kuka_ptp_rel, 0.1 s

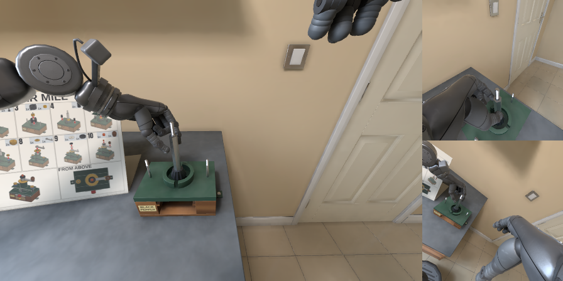R joints 170 27 -76 89 -61 116 -108, 303 -89 385, -3 0 -100, 100 0 -3, 96, tips 15 -12 123, 21 106 124, 4 106 125, -13 107 122, -28 104 102. L joints -36 132 71 98 131 -52 26, 519 93 175, -24 -48 -85, -88 47 -2, 14, tips 15 -27 124, 15 -68 126, 7 -43 72, -10 -40 65, -22 -40 58. Torso joints 133. Base. Head 0 17. Camera 216 1 366, 86 0 -52, 0 -100 0

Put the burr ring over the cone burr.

L: PTP_REL {A1 -0.10, A2 -0.08, A3 0.29, A4 -1.43, A5 0.61, A6 -1.18, A7 -1.15}
